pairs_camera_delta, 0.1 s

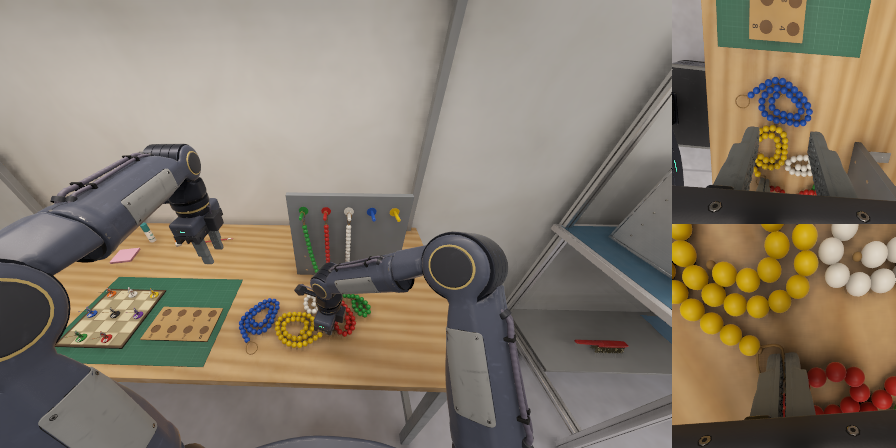R -20 318 681, 0 81 59, 31 -56 77, 2. L -299 68 545, 0 80 59, 4 -59 80, 40. Base. Camera 672, 0 -81 -59

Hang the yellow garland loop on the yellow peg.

R: position x=+0 y=+0 z=+1 rotation rx=+0.0 ry=+0.1 rz=+0.0 grip=-2 | L: position x=+0 y=+0 z=+0 | base forward=+0 left=+0 turn_left=+0.0
